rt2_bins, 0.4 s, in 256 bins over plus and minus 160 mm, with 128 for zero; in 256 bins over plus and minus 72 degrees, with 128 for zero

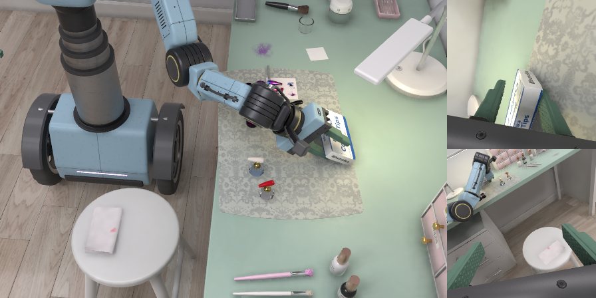R 385 -76 898, 29 88 -36, 92 -36 -15, 110. L 441 690 806, -5 81 -58, 7 -58 -81, 46. Camera 1069 474 1569, -62 -2 -79, -7 100 3

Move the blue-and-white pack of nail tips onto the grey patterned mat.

0 128 128 128 128 128 128 0 128 129 128 126 128 128 142
